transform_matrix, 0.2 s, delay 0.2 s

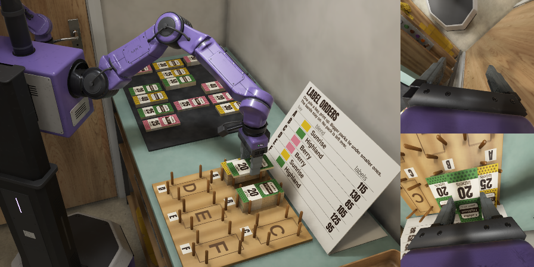R 5 -751 966, 0 1 -100, 79 61 0, 57. L 310 130 935, 0 0 -100, 26 97 0, 94. Base. Camera -955 -916 1831, 75 25 -62, 32 -95 0
right matrix: -0.613 0.790 -0.004 0.005 0.790 0.613 0.008 -0.751 0.009 0.002 -1.000 0.966; gripper: 0.057
left matrix: -0.967 0.256 -0.003 0.310 0.256 0.967 -0.002 0.130 0.002 -0.002 -1.000 0.935; gripper: 0.094
base: 0.000 0.000 0.000

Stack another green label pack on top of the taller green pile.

right matrix: -0.614 0.789 -0.008 -0.045 0.789 0.614 -0.002 -0.794 0.004 -0.008 -1.000 0.952; gripper: 0.047
left matrix: -0.967 0.256 -0.002 0.310 0.256 0.967 0.000 0.130 0.002 -0.001 -1.000 0.935
